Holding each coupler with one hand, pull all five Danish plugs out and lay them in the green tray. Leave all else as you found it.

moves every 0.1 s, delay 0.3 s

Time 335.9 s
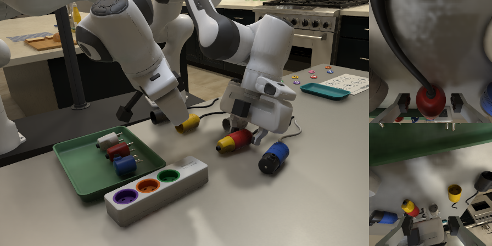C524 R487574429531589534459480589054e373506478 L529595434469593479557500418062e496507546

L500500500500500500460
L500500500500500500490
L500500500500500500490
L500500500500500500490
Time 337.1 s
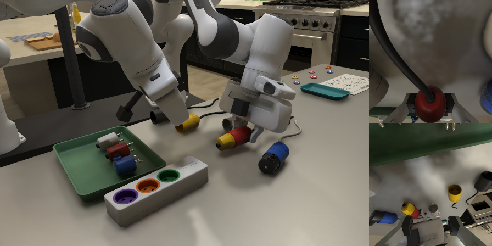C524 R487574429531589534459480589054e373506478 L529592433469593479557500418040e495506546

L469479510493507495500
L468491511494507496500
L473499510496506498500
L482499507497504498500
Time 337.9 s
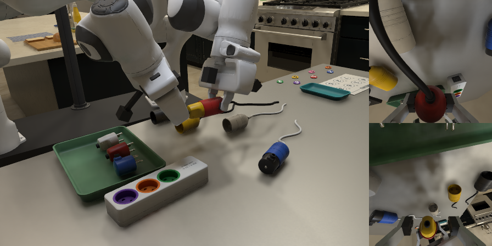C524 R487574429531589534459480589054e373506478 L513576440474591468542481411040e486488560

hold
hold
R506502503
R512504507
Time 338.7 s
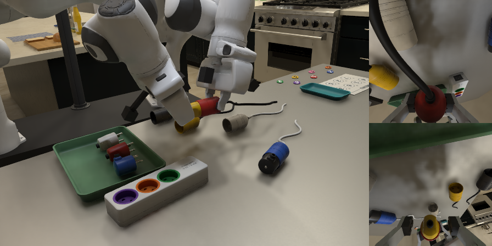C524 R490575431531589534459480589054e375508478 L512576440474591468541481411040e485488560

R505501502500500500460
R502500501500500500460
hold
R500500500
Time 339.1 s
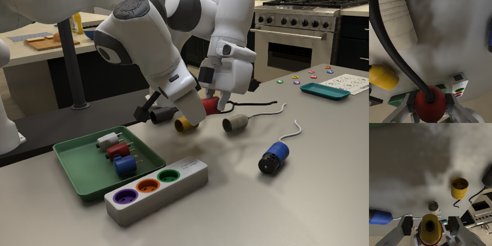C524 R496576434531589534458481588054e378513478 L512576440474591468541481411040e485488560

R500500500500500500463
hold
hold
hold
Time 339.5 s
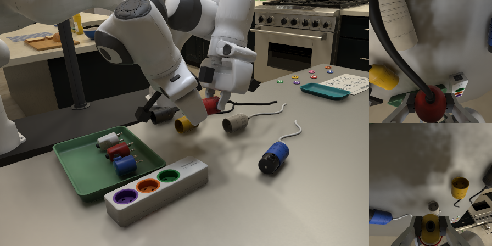C524 R497576434531589534458481589023e379513478 L512576440474591468541481411040e485488560

R494500497
R487500494
R483500491
R481500489 L507500501
R479500486
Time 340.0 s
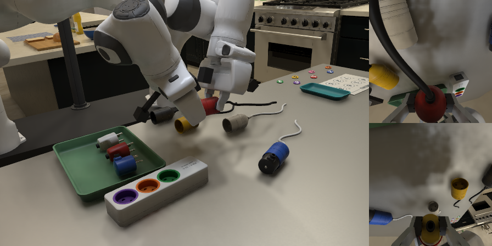C524 R496576434531589534458480589023e378513478 L511576440473591468541481411040e485488560

R476500484
R475500482
R476500482
R489499494
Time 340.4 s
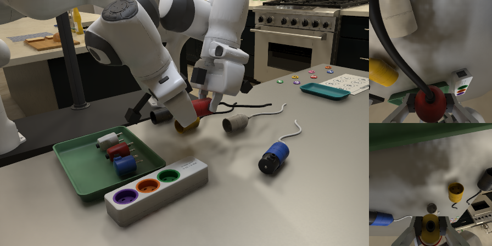C524 R490576433531588534458480589023e375508478 L507576439472591469540481410040e484488560

R497500501
hold
hold
R500500500
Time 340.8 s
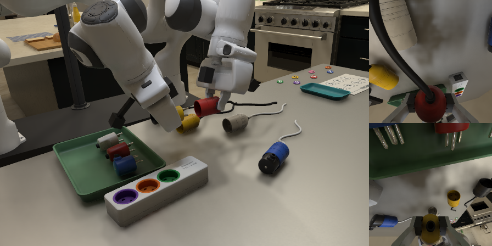C524 R483576428531589534457480588023e371504477 L511576440474591468541481411040e486488560

R499499500
R491500499499500500500 L504500499500499501500
R482500497498499499500e491485506 L509500497501498501500
R472499494498499498500 L514500495503498501500
R464499494497498499500 L516499494503497502500
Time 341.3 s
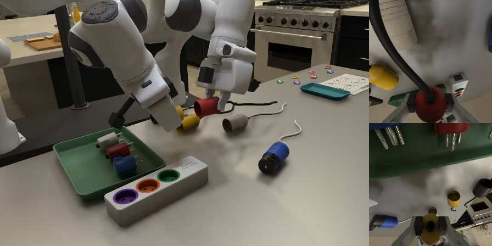C524 R483577428531589534458480588023e371504477 L512576440474591468541481411040e485488560

R456500492496498499500 L520500493503496503500
R452500492496498498500 L523502492504495503500
R450499490496497498500 L524509491505495503500
R449500491496497499500 L521516492505495503500
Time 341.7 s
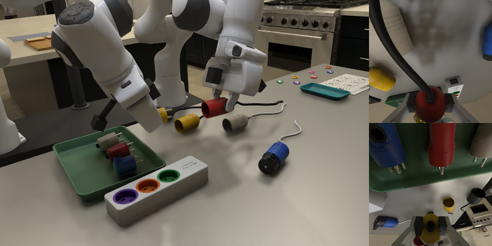C524 R474577426532589532456484588023e364495480 L516576438473592470544484412040e488491557

R450501492497497499500 L515523495505494503500
R452505492497497499500 L507527498504495503500
R461518492496498498500 L501526499503497502500
R473532495496498499500 L501522500502498501500
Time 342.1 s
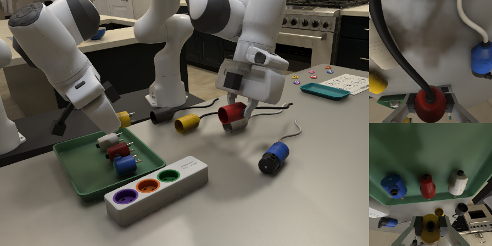C524 R450577423534590527452492587023e352484485 L527579434471592475552494415040e493499551

R487537498498498500500 L501518500
R496533499499499500500 L500515500
R500524500 L500510500
R500515500500500500531 L500506501500500500522
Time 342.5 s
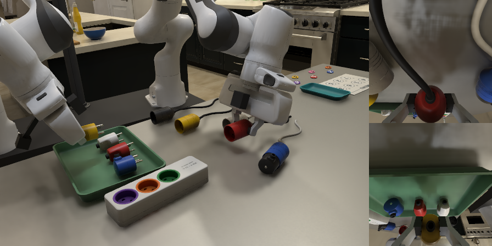C524 R432584420536591523448499586023e346481487 L529590433469593479557500418040e495505547

R500507500 L500503501
L500501500
hold
hold
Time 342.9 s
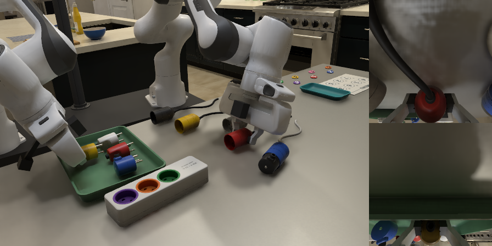C524 R431595420536591523447500585023e349484483 L529595433469593479557500418040e495507546

hold
hold
hold
hold
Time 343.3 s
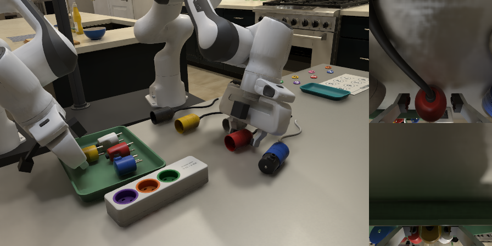C524 R431596420536591523447500585054e349484483 L529596433469593479557500418062e495507546

R499492499 L501496500
R498482498 L502492501
R504471497499501499500 L503487502
R514467497500502499500 L503485501500499500500
R530472498501503500500 L506483499500496500500
R543481498500503500500 L510481496500494500500
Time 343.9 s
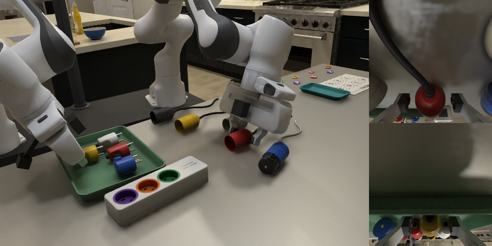C524 R431592419536591523447499585054e348483484 L529594434469593479557500418062e495506546

R551490501500503499500 L515483491500492500500
R553492501500503499500e525517494 L518488486500490500500
R553494501500503499500 L519493483500490500500
R554494502500504499500 L521496482500490500500
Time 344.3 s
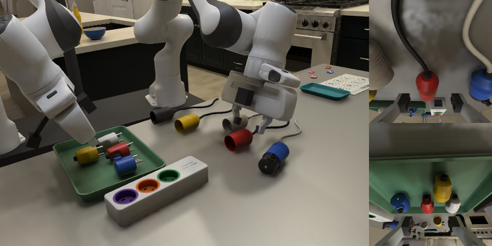C524 R443580418537590521451500587054e350483485 L532586433470593477561500421062e496504548

R553494501500504498500 L519498483500491500500
R553494502500503498500 L517500484499492500500
R548494501500503498500 L515501486499493500500
R543495500500503498500 L513501488500494500500
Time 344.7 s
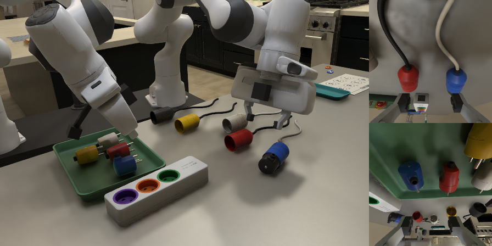C524 R463577418538590520455499589054e361492481 L539583427474593474571500430062e499511544

R533497500500502499500 L510500491500495500500
R524498501500502499500 L507500493499497500500
R513498500 L504500496
hold
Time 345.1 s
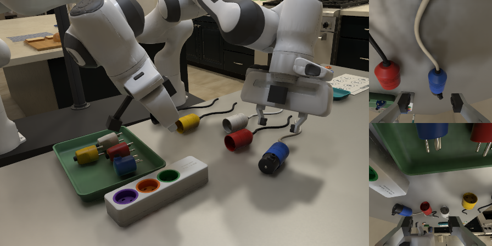C524 R484574418541590518459499591054e372504478 L546582420477593471579500439062e502521540

hold
hold
L498507498
L496517495
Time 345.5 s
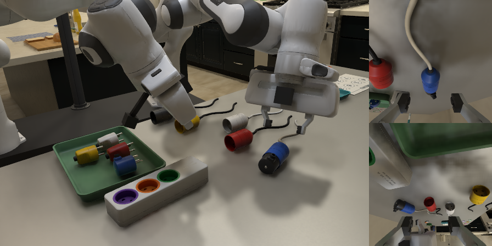C524 R493573418542589518462500592054e375509477 L549582418478593469581500442062e503525539

L494526492
L494526491
L495521492
L497514495500500500460
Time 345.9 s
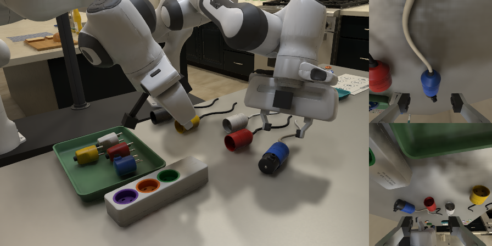C524 R493573418542589517462500592054e375509477 L548584417478593469581500442062e503527539

L499507498500499500460
L499503499500499500460
L499501499
L500501499500500500460
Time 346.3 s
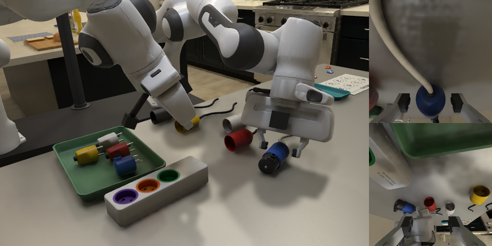C524 R493573418542589517462500592054e375509477 L546595414478593470581500442062e504536537

L500500500500500500460
hold
hold
hold
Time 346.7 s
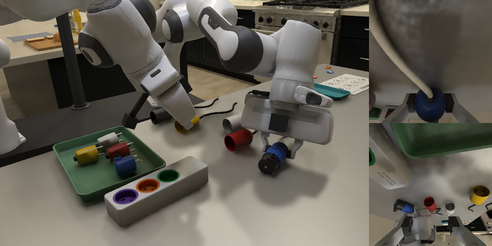C524 R493573418542589517462500592054e375509477 L546596414478593469582500442040e504537536

L500493500
L500484500500501500500
L500473500500503500500
L499468501500506500500
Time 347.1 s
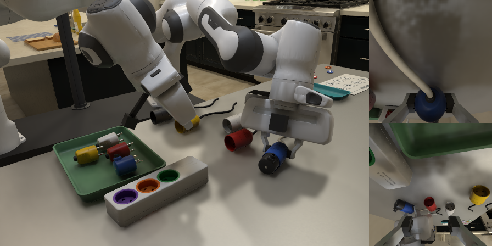C524 R493573418542589517462500592054e375509477 L545596414478593469582500442040e503536536

L492467504500511500500
L484469507500514500500
L473477511500515500500
L465488514500516500500e480455508
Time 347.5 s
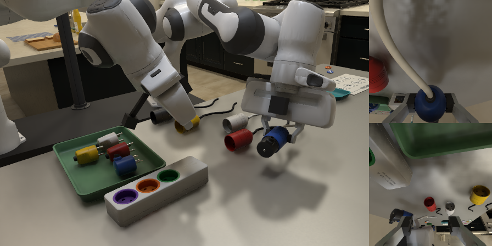C524 R493573418542589517462500592054e375509477 L545586414477593470579500439040e504535537

L462495516500516500500e478460509
L463498517501515500500
L468499516501514500500
L470499512501512500500
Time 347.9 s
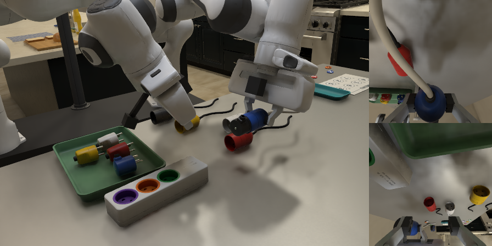C524 R493573418542589518461500592054e375509477 L532576419470592477560499420040e499520540

L477499509501509500500
L484499507500507500500
L492500504
hold
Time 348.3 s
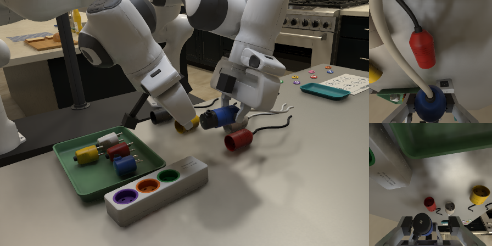C524 R493573418542589518462500592054e375509477 L520576425467593483545499410040e493508544

hold
hold
L500499500
hold
R503501502
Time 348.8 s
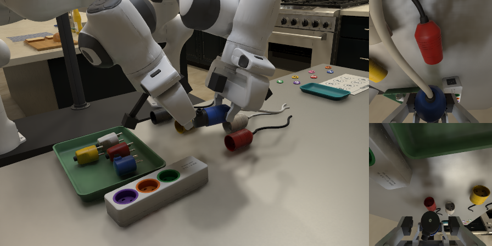C524 R493573418542589517462500592054e375509477 L515576427466593485539500408040e491505545

R509503504
R515505507
R519506508500499499500
R517506507
R512504505
